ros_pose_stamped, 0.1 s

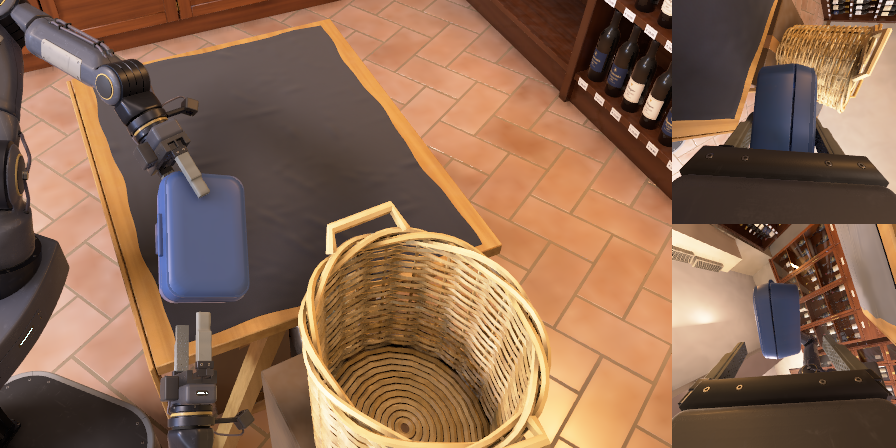R 454 148 134, -39 83 41, -54 15 -83, 110. L 374 322 229, 73 -40 -56, 55 -16 82, 74. Camera 883 -333 1067, -24 62 -75, 93 37 0
right_pose: {position: {x: 0.4535, y: 0.1478, z: 0.1338}, orientation: {x: -0.544, y: 0.000, z: 0.355, w: 0.760}}
right_gripper: {position: 0.1100}
left_pose: {position: {x: 0.3739, y: 0.3218, z: 0.2290}, orientation: {x: 0.731, y: 0.495, z: 0.213, w: 0.419}}
left_gripper: {position: 0.0740}

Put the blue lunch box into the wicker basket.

right_pose: {position: {x: 0.4648, y: 0.1007, z: 0.1189}, orientation: {x: -0.544, y: -0.001, z: 0.356, w: 0.760}}
left_pose: {position: {x: 0.3791, y: 0.3232, z: 0.2747}, orientation: {x: 0.743, y: 0.476, z: 0.241, w: 0.404}}
left_gripper: {position: 0.0642}
